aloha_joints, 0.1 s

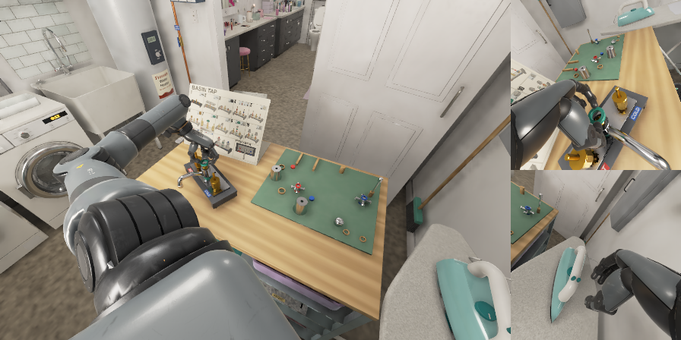R joints 12 46 -12 130 37 -86 30, 526 -238 1109, 0 0 -100, 98 18 0, 34, tips 17 21 123, 26 72 125, 6 72 125, -15 72 121. L joints -29 68 32 74 108 -84 -61, 282 653 1001, -17 -18 -97, -87 48 7, 15, tips 17 -24 107, 26 -68 110, 6 -44 68, -13 -42 60. Torso joints 790. Base. Head 54 45. Camera 98 66 1547, 42 57 -71, 81 -59 0
[-0.506, 1.185, 0.556, 1.290, 1.881, -1.471, -1.067, 0.16, 0.017, -0.024, 0.107, 0.026, -0.068, 0.110, 0.006, -0.044, 0.068, -0.013, -0.042, 0.060, 0.209, 0.805, -0.214, 2.273, 0.637, -1.507, 0.520, 0.36, 0.017, 0.021, 0.123, 0.026, 0.072, 0.125, 0.006, 0.072, 0.125, -0.015, 0.072, 0.121, 0.790, 0.000, 0.000, 0.000, 0.938, 0.787]

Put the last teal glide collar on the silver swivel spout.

[-0.496, 1.179, 0.551, 1.280, 1.882, -1.471, -1.076, 0.13, 0.018, -0.025, 0.107, 0.026, -0.064, 0.109, 0.006, -0.044, 0.068, -0.013, -0.041, 0.060, 0.210, 0.805, -0.214, 2.273, 0.638, -1.508, 0.520, 0.36, 0.017, 0.021, 0.124, 0.026, 0.073, 0.125, 0.006, 0.072, 0.124, -0.015, 0.072, 0.121, 0.790, 0.000, 0.000, 0.000, 0.940, 0.787]
